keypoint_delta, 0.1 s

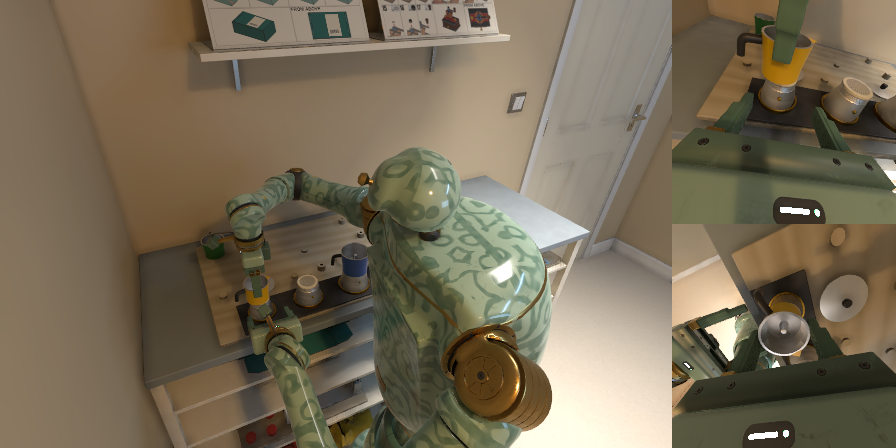R -204 648 744, 0 100 0, -31 0 95, 64. L -167 707 686, -34 32 88, 93 -1 36, 82. Base. Camera 1637, 0 53 85, 100 0 0

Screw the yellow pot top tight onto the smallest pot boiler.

R500500501498500510504499491 L496502505499500499499500499 B500500500
